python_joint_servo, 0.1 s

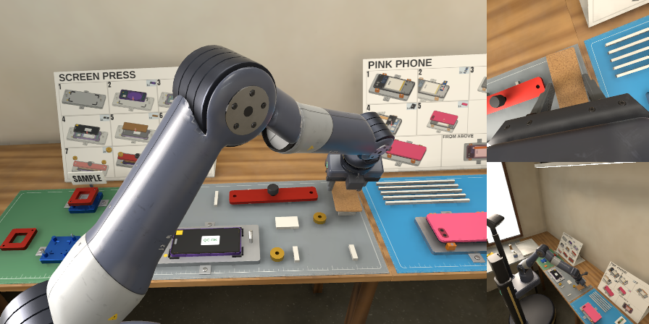R joints 67 52 63 26 52 -66, 370 -542 52, 42 -11 -90, -26 -97 0, 57. Torso joints 422. Base. Camera -196 -207 596, 79 -13 -60, -20 -98 -4
arm.servo_j([1.173, 0.908, 1.099, 0.449, 0.901, -1.153])
arm.gripper.move(0.057)
torso.move(0.422)
base.move(0.000, 0.000, 0.000)

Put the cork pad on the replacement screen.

arm.servo_j([1.138, 0.801, 1.186, 0.354, 0.874, -0.920])
arm.gripper.move(0.051)
